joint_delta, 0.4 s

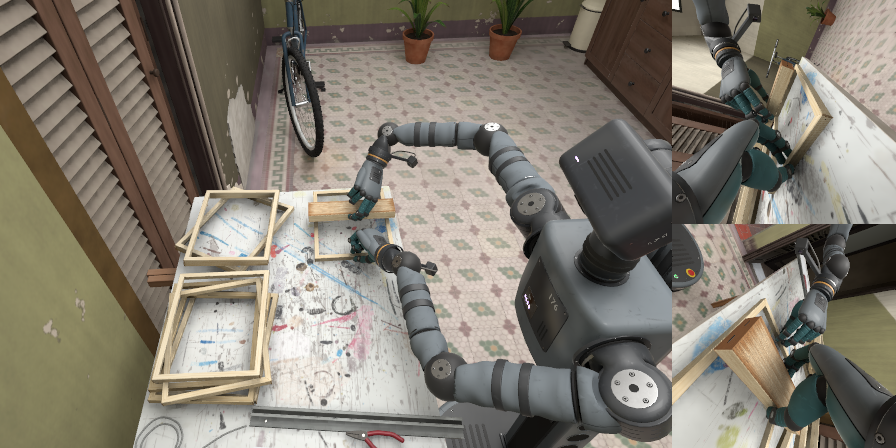R joints 53 90 -62 72 -37 70 45, 417 -451 60, 59 1 -81, -1 100 1, 48, tips 15 12 124, 23 75 125, 6 75 125, -11 42 56, -22 42 51. L joints 63 -18 -87 70 23 -38 10, 415 -323 18, 54 -25 -80, -1 95 -30, 5, tips 15 -38 124, 24 -59 125, 6 -58 124, -10 -41 65, -22 -39 58. Torso joints 688. Camera 481 420 896, -1 -70 -72, -100 4 -2

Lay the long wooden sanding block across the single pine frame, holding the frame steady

R477495483497524472461485t501525496i499487498m499488497r500500500l501500501 L500500500500500500500495t502486495i499507498m499506498r500500496l501499496
